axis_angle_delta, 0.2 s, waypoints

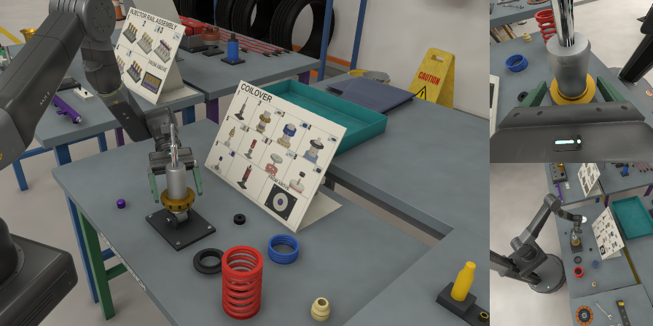R 476 -186 104, -68 -54 -50, -62 78 0, 99. Base. Camera -267 -629 724, 80 29 -52, 35 -94 2

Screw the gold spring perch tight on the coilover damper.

position: -0.1 0.0 0.1; rotation: -0.02 0.00 1.00 24.4
base: 0.0 0.0 0.0
